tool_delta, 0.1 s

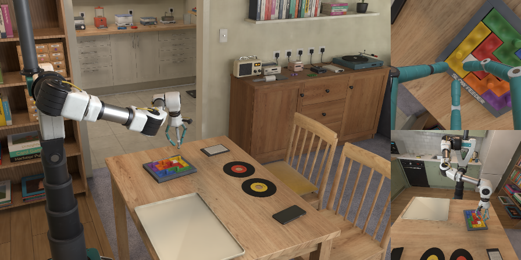R -94 929 1893, 5 97 23, -73 20 -65, 26, tips 0 -19 199, 17 9 199, -17 10 199. Base. Camera 1802, 0 41 91, 100 0 0

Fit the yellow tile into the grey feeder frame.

R501515458499500500502t500499501i500500500m499500501 B500500500
